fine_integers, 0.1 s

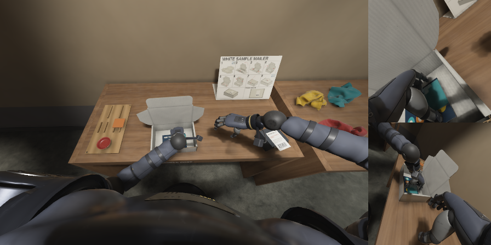R 441 -150 172, 5 13 -99, 36 92 14, 72, tips 15 3 124, 21 90 126, 4 90 126, -12 92 121, -27 93 108. L 440 77 24, 0 0 -100, -97 -24 0, 61, tips 15 5 125, 14 -99 125, 6 -43 74, -10 -40 65, -22 -39 59. Base. Head 8 57. Camera 119 10 720, 53 8 -84, 14 -99 0
44084,-14980,17186,5778,30597,2149,7204,1499,323,12421,2141,9023,12561,379,9033,12572,-1211,9159,12122,-2734,9278,10793,44020,7669,2414,24684,-19407,-12,6088,1528,482,12465,1441,-9872,12538,633,-4341,7375,-1005,-4043,6529,-2166,-3906,5900,0,0,0,1407,10005

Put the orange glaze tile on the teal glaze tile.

44067,-14968,17211,5778,30597,2149,7160,1522,330,12418,2145,9006,12562,393,8957,12529,-1208,9174,12122,-2779,9216,10788,44022,7666,3058,24685,-19408,-14,6052,1486,460,12462,1448,-9822,12521,634,-4342,7388,-1013,-4058,6565,-2122,-3919,5882,-3,1,0,1413,10002
